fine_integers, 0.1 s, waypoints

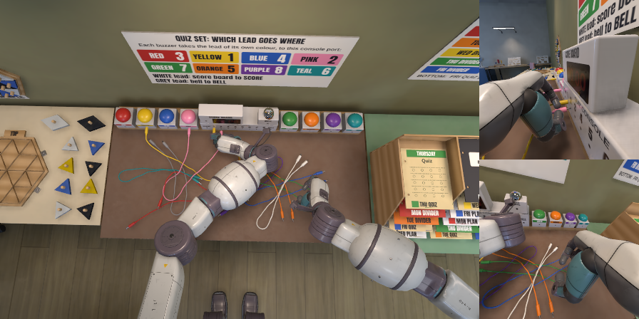R 662 -243 160, -1 27 -96, 85 -50 -15, 10, tips 24 37 133, 26 80 136, 9 54 92. L 912 73 52, 51 38 -77, 10 -92 -38, 0, tips 26 -43 133, 28 -68 136, 9 -56 78. Base. Camera 550 -9 1236, 22 0 -98, 2 -100 1
66154,-24263,16007,-25202,-14114,-1813,1007,2373,3686,13292,2642,8036,13557,872,5430,9248,91154,7308,5223,-26304,160,-7528,0,2556,-4322,13344,2772,-6820,13639,896,-5612,7839,0,0,0

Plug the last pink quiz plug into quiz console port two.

66164,-24237,16063,-25201,-14114,-1815,1025,2395,3601,13292,2640,8032,13561,874,5427,9158,91391,7236,5287,-26313,169,-7546,0,2636,-4826,13042,2870,-6300,13336,897,-5618,7903,2,36,2
